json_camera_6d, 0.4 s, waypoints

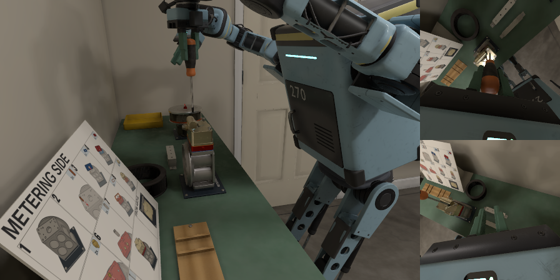R -121 -288 973, -44 88 -16, -70 -23 68, 20. L -58 -244 773, 2 94 35, 72 -26 64, 29. Base. Camera 1276, -3 -94 -35
{"right": {"position": [-0.121, -0.288, 0.973], "rotation": [-0.562, -0.406, -0.721, -0.701, -0.229, 0.675], "gripper": 0.020}, "left": {"position": [-0.058, -0.244, 0.773], "rotation": [-0.689, -0.237, 0.685, 0.724, -0.257, 0.640], "gripper": 0.029}, "base": [0.000, 0.000, 0.000]}

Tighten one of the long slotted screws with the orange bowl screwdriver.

{"right": {"position": [-0.121, -0.288, 0.973], "rotation": [-0.562, -0.406, -0.721, -0.701, -0.229, 0.675], "gripper": 0.020}, "left": {"position": [-0.045, -0.255, 0.772], "rotation": [-0.999, 0.033, -0.025, -0.035, -0.347, 0.937], "gripper": 0.011}, "base": [0.000, 0.000, 0.000]}
